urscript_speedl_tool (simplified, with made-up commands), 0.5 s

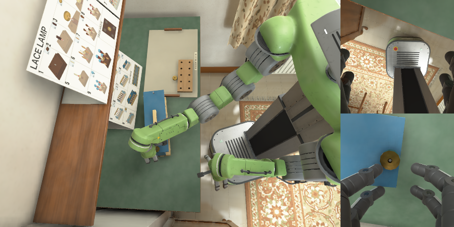R -178 1045 179, -1 100 -1, 22 0 -98, 38, tips 18 -27 147, 18 27 147, -18 27 147, -18 -27 147. L 121 1035 84, -1 100 0, -27 0 96, 126, tips 18 74 147, 18 -74 147, -18 -74 147, -18 74 147. Base. Camera 1213, -8 94 33, 100 8 0

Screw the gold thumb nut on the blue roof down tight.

right: speedl(in_tool([0.016, -0.018, 0.027, 0.00, 0.00, 0.00]), a=5)
right: rq_move(179)
right: set_thumb([0.000, 0.000, 0.000])
right: set_index([0.000, 0.000, 0.000])
right: set_middle([0.000, 0.000, 0.000])
right: set_ring([0.000, 0.000, 0.000])
left: speedl(in_tool([0.000, 0.000, 0.000, 0.00, 0.00, 0.00]), a=5)
left: rq_move(0)
left: set_thumb([0.000, 0.000, 0.000])
left: set_index([0.000, 0.000, 0.000])
left: set_middle([0.000, 0.000, 0.000])
left: set_ring([0.000, 0.000, 0.000])
set_base([0.000, 0.000, 0.000])
